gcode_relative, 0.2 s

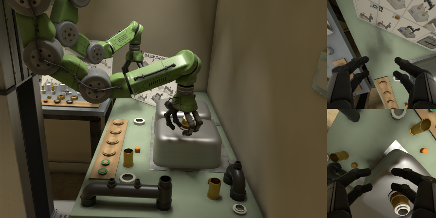R 530 -99 164, 0 0 -100, -69 72 0, 39, tips 19 -28 131, 18 28 131, -18 28 131, -18 -28 131. L 310 495 186, 0 0 -100, 94 -33 0, 58, tips 18 37 146, 18 -37 146, -18 -37 146, -18 37 146. Base. Camera 422 -1030 637, 4 92 -38, 100 -2 5

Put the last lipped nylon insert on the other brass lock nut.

T1 G91 G1 X-13.2 Y-41.9 Z-13.3 A0.4 B-0.2 C6.6 S39.4
T2 G91 G1 X0.0 Y0.0 Z0.0 A0.0 B0.0 C0.0 S58.4
